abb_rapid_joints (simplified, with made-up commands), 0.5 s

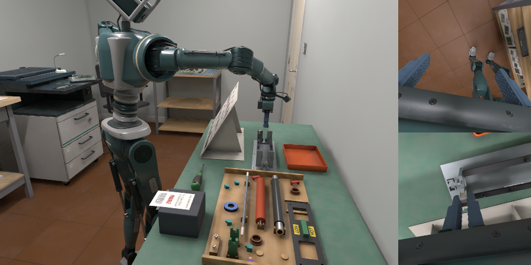R joints 92 56 -115 77 -82 69 69, 506 -405 106, -1 1 -100, -77 -63 0, 11. L joints -31 114 31 121 107 -78 42, 367 327 268, 0 0 -100, 0 -100 0, 110. Torso joints 509. Base. Camera -510 -1179 532, 58 73 -35, 78 -62 -1
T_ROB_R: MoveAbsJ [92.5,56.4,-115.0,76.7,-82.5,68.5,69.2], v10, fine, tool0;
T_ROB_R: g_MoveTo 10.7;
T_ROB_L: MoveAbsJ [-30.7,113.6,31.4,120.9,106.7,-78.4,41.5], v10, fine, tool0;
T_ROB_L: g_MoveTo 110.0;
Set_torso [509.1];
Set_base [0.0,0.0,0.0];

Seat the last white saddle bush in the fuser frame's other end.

T_ROB_R: MoveAbsJ [90.5,55.6,-115.1,75.5,-82.6,66.7,68.9], v40, fine, tool0;
T_ROB_R: g_MoveTo 0.0;
Set_base [0.1,0.1,0.0];
